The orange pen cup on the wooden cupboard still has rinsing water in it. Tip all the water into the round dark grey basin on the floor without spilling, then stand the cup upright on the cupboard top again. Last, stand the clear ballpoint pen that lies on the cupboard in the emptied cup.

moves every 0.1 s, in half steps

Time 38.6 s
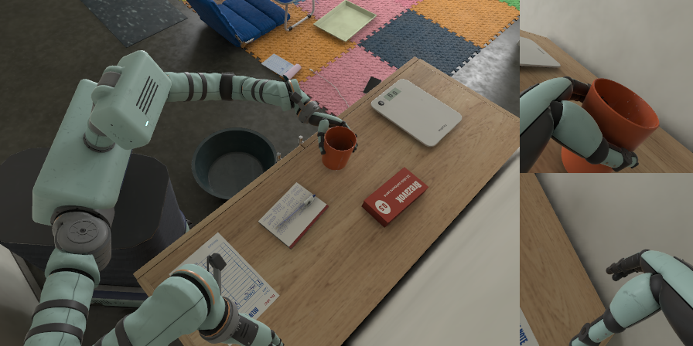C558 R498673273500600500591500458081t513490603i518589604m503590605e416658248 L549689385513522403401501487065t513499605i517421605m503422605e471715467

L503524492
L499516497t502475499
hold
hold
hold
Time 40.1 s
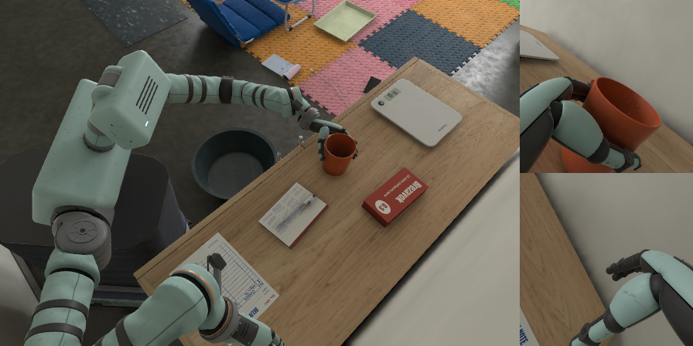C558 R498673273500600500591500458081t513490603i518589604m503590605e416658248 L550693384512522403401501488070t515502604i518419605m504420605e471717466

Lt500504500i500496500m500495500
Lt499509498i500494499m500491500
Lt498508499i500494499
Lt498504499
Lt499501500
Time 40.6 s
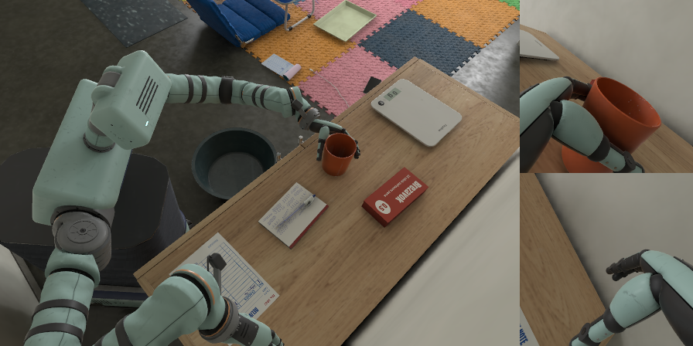C558 R498673273500600500591500458081t513490603i518589604m503590605e416658248 L550693384512522403401501488081t513511603i518411604m504411605e471717466

L497496501
hold
L495494514
L494490530
L493482546
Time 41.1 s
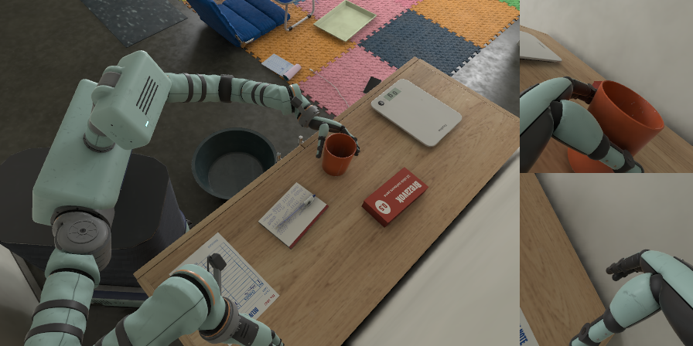C558 R498673273500600500591500458081t513490603i518589604m503590605e416658248 L550692387512522403401501488081t513511603i518411604m504411605e470717469

L490474556
L490466561
L490460561
L492462550
L493468534
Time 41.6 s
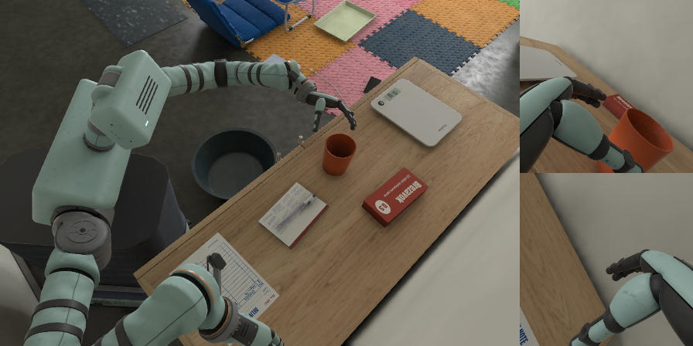C558 R498673273500600500591500458081t513490603i518589604m503590605e416658247 L548684402512522403401501488081t513511603i518411604m504411605e466710480

L496480519
hold
hold
hold
hold
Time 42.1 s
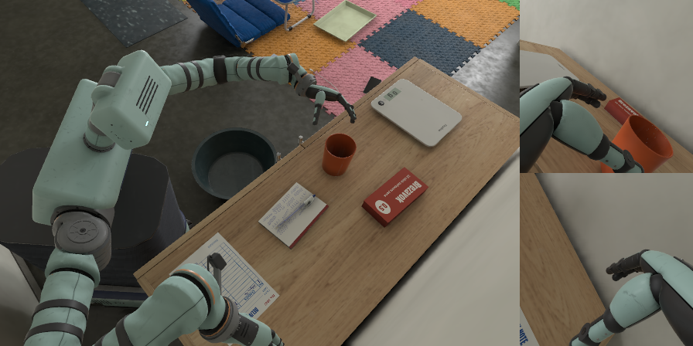C558 R498673273500600500591500458081t513490603i518589604m503590605e416658248 L548682404512522403401501488081t513511603i518411604m504411605e466709481

hold
L496496499
hold
hold
hold
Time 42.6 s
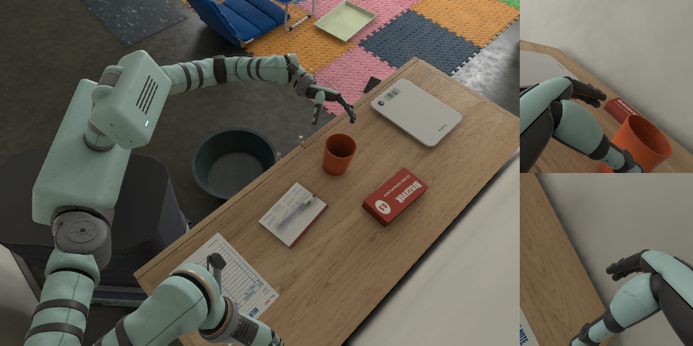C558 R498673273500600500591500458081t513490603i518589604m503590605e416658248 L547682404512522403401501488081t513511603i518411604m504411605e466709481

Li499500500m500503500
Li498500500m500520498
Li496500500m500543484
Li496501500m501547463
Lm502531463
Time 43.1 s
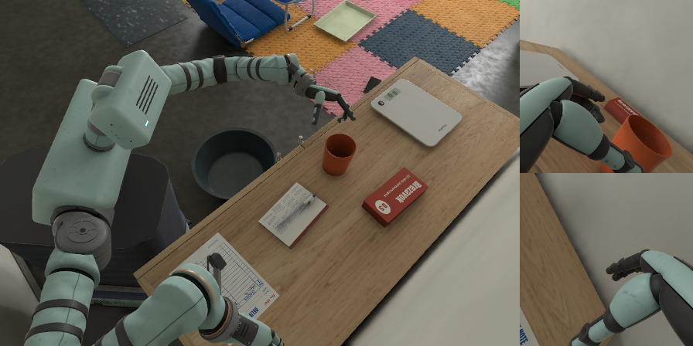C558 R498673273500600500591500458081t513490603i518589604m503590605e416658248 L547682404512522403401501488067t513511603i515410604m504451590e466709481

Lm501512476
Li499500500
Lm500501495
L497496501t499498500i499505501
L495482494506504499500t500493501i500511497
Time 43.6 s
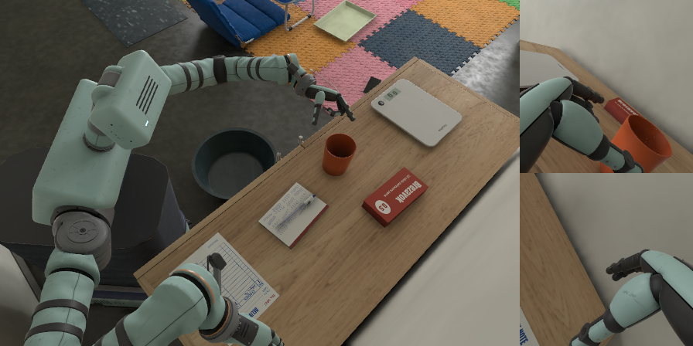C558 R498673273500600500591500458081t513490603i518589604m503590605e416658248 L547682404512522403401501488060t513510603i513412604m505463564e466709481

L490466483512510496500t500490499i500511495
L485458465519516494500t500488494i500512488
L481458450526520491500t500487487i500511489
L478466444528522490500t500489488i501511492
L477476438531524490500t500489492i501510497
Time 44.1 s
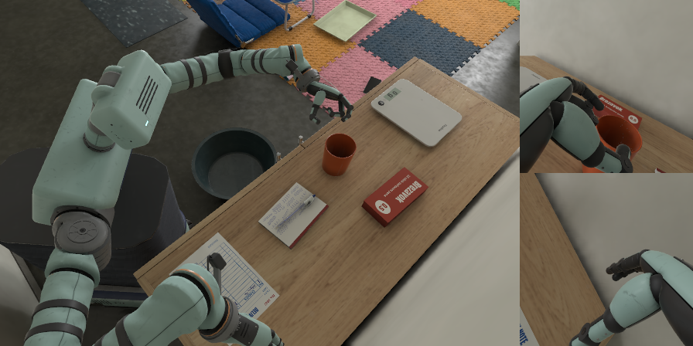C558 R498673273500600500591500458081t513490603i518589604m503590605e416658248 L543673394499540408400508504032t513492594i513433592m505463563e473698476

L478484436531526490500t500490496i500505499
L477492435531526490500t500493499
L477500435531524490500t500499499i501504499m500500499
L477504435531524490500t500504500i500501500
L478508434531524490500t500499500i500502500
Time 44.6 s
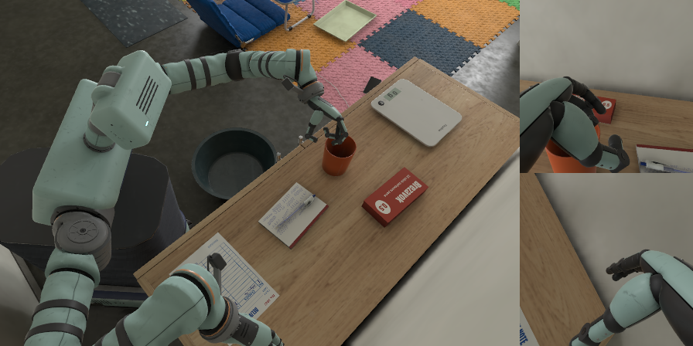C558 R498673273500600500591500458081t513490603i518589604m503590605e416658248 L537674376485566427406512531021t513485590i514440591m505463562e481688463

L478514434531524490500
L477520435531524490500m500500501
L477524435531524490500i500502500
L478530436531522490500t501494498i501507498m500500498
L480534438528522490500t501500500i500501500m501500500
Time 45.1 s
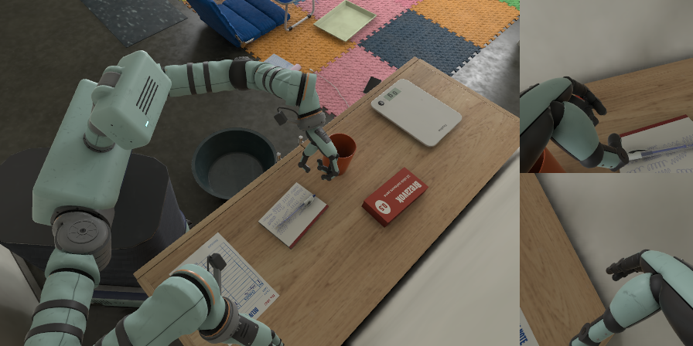C558 R498673273500600500591500458081t513490603i518589604m503590605e416658248 L531681358478586454417507555016t513482590i514442591m505463562e486681446

L481534446526522491500t501500500i500498500
L483534454523518491500t500501501i499496501m500500501
L488528465519514494500
L490520476513510495500
L492512487507506497500
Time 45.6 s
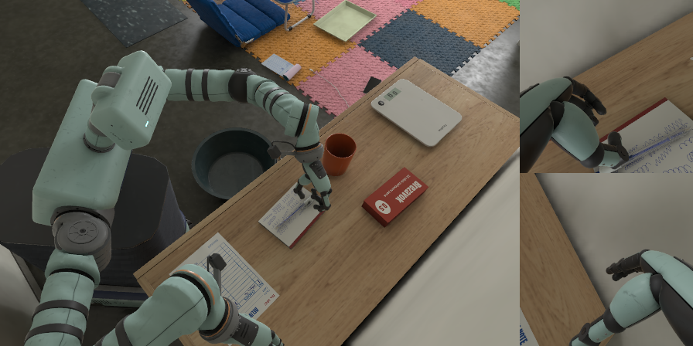C558 R498673273500600500591500458081t513490603i518589604m503590605e416658248 L528691347478595476427500568016t514481591i514440591m505463562e487679433

hold
hold
hold
hold
L498496503
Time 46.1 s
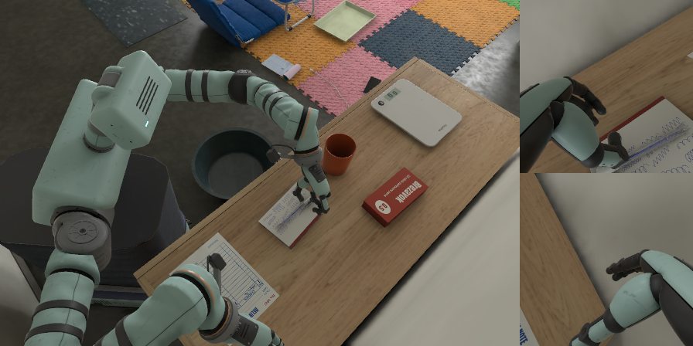C558 R498673273500600500591500458081t513490603i518589604m503590605e416658248 L527691346478595477427500569016t514481591i514440591m505463562e487679432

L499496504
hold
hold
L492508509501502498500
L485520514501506498500
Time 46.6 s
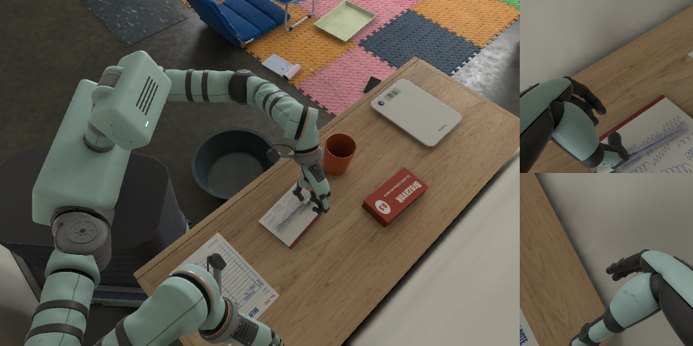C558 R498673273500600500591500458081t513490603i518589604m503590605e416658248 L527692347479595478428500569016t514481591i514440591m505463562e487680433

L486526517500508500500
L487528515500508500500
L489528512500508500500
L492524509500506500500
L494520505
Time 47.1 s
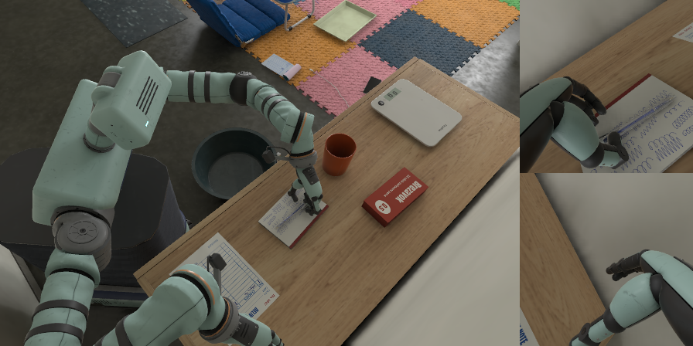C558 R498673273500600500591500458081t513490603i518589604m503590605e416658248 L524701350477595479433500574016t514481591i514440591m505463562e487687438

L497518505500502500500
L498512503
L499508502
L497504501
hold
